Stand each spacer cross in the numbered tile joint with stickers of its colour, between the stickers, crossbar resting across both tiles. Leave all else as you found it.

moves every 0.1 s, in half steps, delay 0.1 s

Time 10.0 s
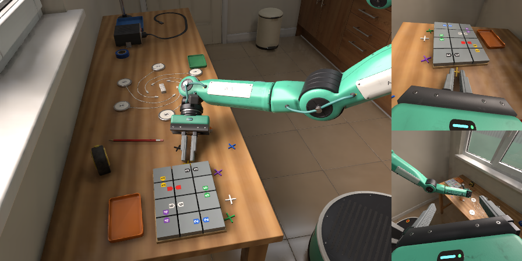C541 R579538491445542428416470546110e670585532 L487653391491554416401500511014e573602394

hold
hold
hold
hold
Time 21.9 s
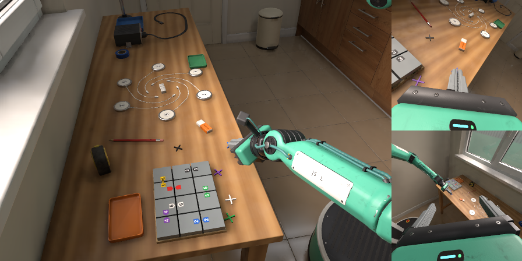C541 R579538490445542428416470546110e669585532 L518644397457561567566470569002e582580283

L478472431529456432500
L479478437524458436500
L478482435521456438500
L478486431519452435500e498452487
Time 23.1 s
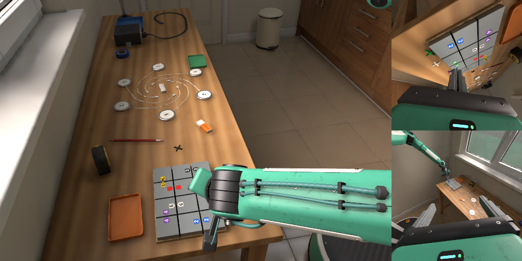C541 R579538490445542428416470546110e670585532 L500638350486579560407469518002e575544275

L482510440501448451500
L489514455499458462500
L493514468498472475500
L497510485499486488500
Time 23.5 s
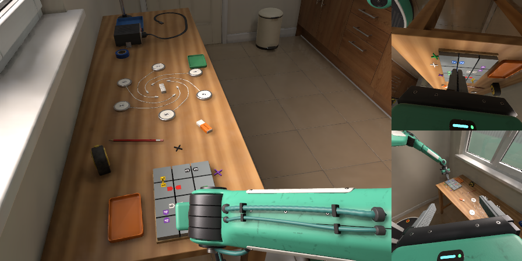C541 R579538490445542428416470546110e670585532 L496641340491582556401498488002e575548276

L501506494499494496500
hold
hold
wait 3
L504496499
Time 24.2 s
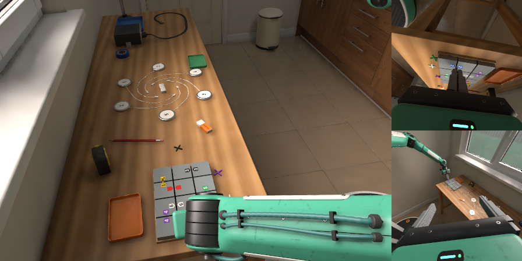C541 R579538490445542428416470546110e670585532 L496642339492583556401500485002e575550276

hold
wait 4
L504498502
L503502505
L503504508
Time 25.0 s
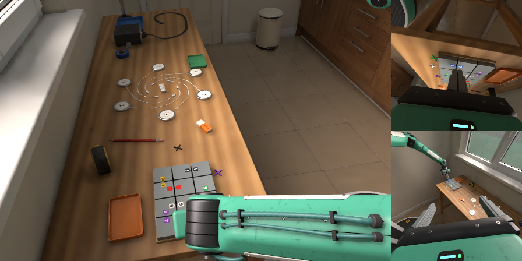C541 R579538490445542428416470546110e670585532 L496642339492583556401500485002e575550276

L503504505
L503504501
L504502499
hold
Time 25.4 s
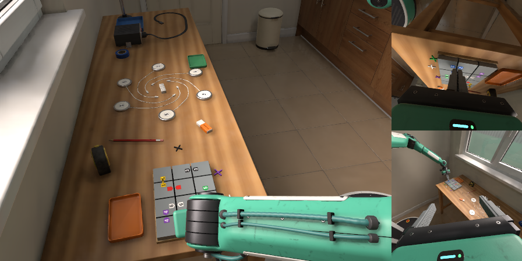C541 R579538490445542428416470546110e670585532 L496644340492582556401500485002e575552276

L506498501
L506498501
L507498500
hold
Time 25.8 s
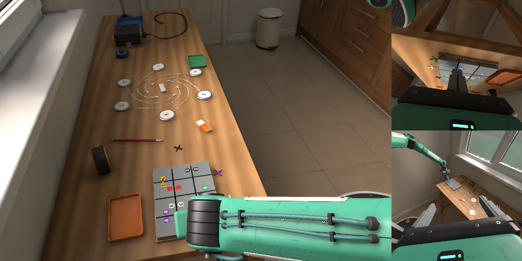C541 R579538490445542428416470546110e670585532 L497644340492582556401500485002e575552276

L504500499
L503502501
L503506501
L503508501
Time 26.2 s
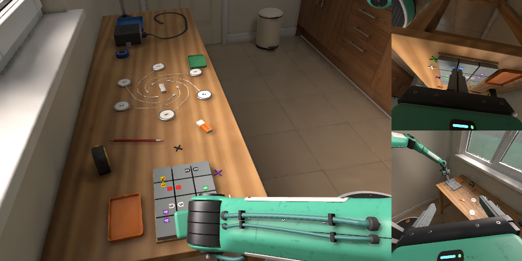C541 R579538490445542428416470546110e670585532 L497645340491582556401500485002e575553277

L504508499
L504506499
hold
hold
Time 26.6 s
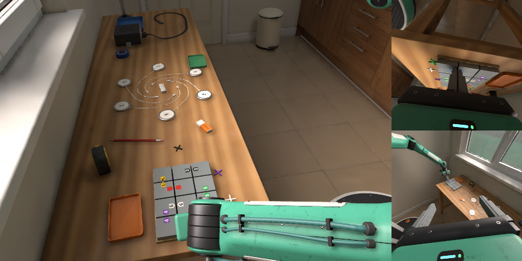C541 R579538490445542428416470546110e670585532 L497647340492583556401500485002e576555277

hold
L503498501500500500512
hold
hold
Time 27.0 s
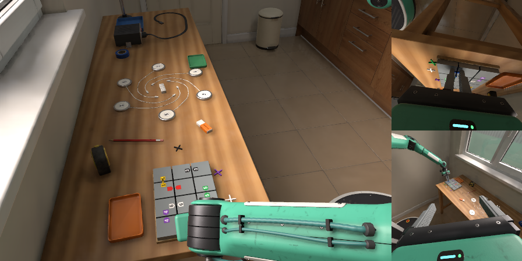C541 R579538490445542428416470546110e670585532 L497647340492583556401500485014e576555277

hold
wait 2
L503488501499502503500
L504476507500506507500
L502462525501518523500
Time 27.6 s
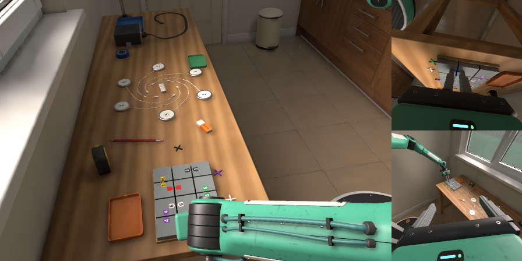C541 R578538490445542428416470546110e670585532 L497645341491582556401498487014e575553276

L501454545499534542500
L503460565495548561500
L501470581490556574500
L501482581485554578500
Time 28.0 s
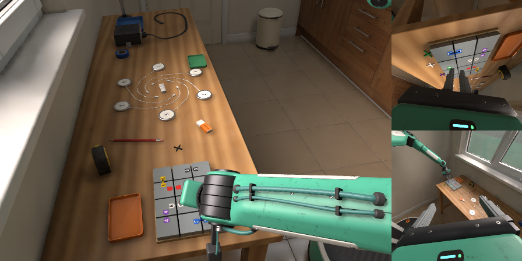C541 R579538490445542428416470546110e670585532 L497638354476578558412458520014e575548275

L501490577480550574500
L500494568476542564500e490530514
L499496556476532554500e492530513
L500498550479528548500e507558510
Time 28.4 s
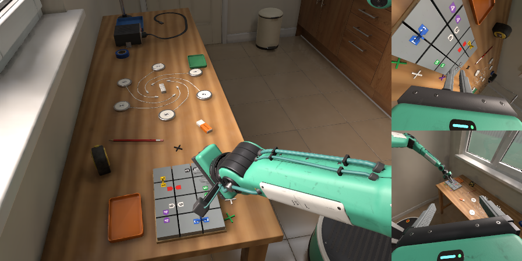C541 R579538490445542428416470546110e670585532 L496637369458571557452430553014e574553277

L503502551476528547500e527600511
L498504559463530556500e541640525
L495508568451534567500e536646546
L491510576443534569500
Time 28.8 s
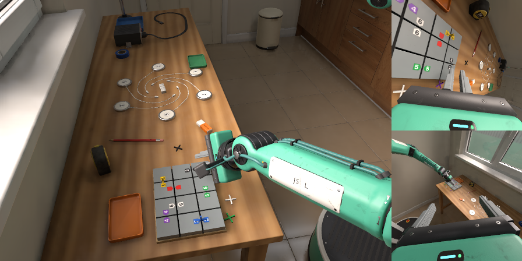C541 R579538490445542428416470546110e670585532 L495638382443565551496436577014e581578282

L491512580438532566500
L488516575437528557500
L487518567443524548500
L486520551456516534500e488550565
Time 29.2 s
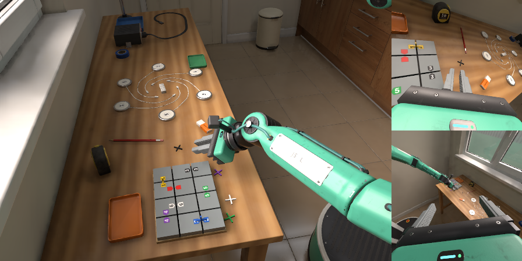C541 R578538491445542428416470546110e669585532 L492642398426556538534483592014e579595298

L487520535470510523500e492538553
L490514521483506511500e493522533
L496508508
L498502501
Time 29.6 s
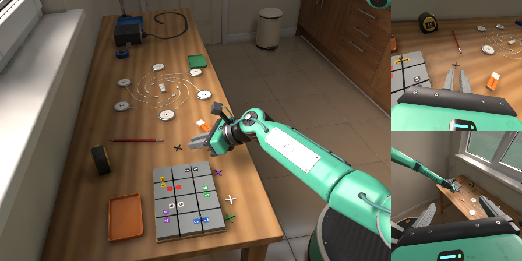C541 R579538490445542428416470546110e669585532 L490646403422553533539500592014e578600305

hold
hold
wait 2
L495500503
L487506506500498500500
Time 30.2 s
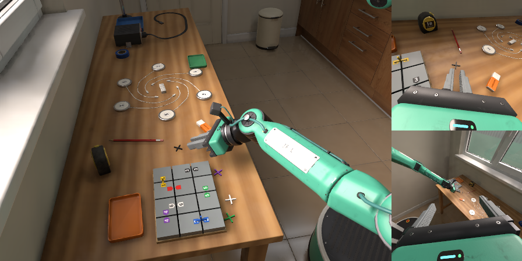C541 R579538490445542428416470546110e669585532 L489646403422553533539500592014e578601306

L478512510
L473514511
L473514511
L479514509
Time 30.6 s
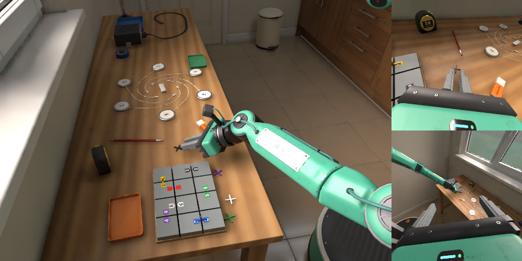C541 R579538490445542428416470546110e669585532 L483650405422554533538500592014e576603311

L487510506
L493506504
L497502502
hold
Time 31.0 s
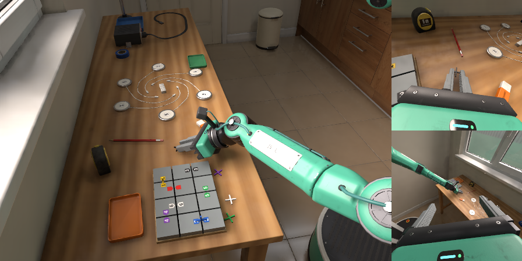C541 R579538490445542428416470546110e669585532 L481652407422553533538500592014e575603313

hold
hold
L503498501498500501486
hold
hold
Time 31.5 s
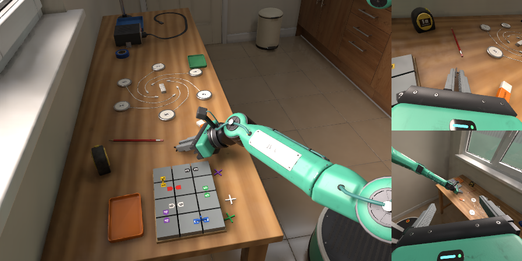C541 R579538490445542428416470546110e669585532 L481652407422553532538501592002e575604314

hold
hold
hold
L503486498503498498500
L504476495508496494500
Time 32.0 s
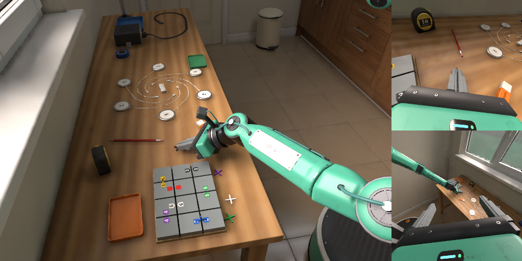C541 R579538490445542428416470546110e669585532 L481651407422554532538500593002e575603313

L506462487528490481500
L509452477549482465500
L514452467564474448500
L516462463570468436500e498458451
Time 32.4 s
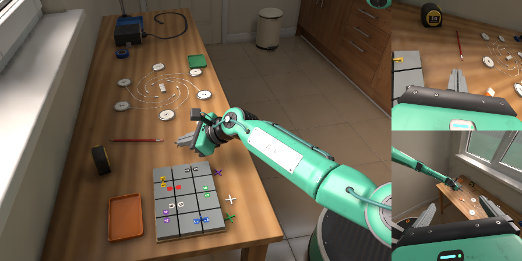C541 R579538490445542428416470546110e669585532 L482643402431560541521462590002e574597305

L515472461569462430500e499462460
L515478461563458424500e498466468
L517482460555454420500
L518488462545450417500
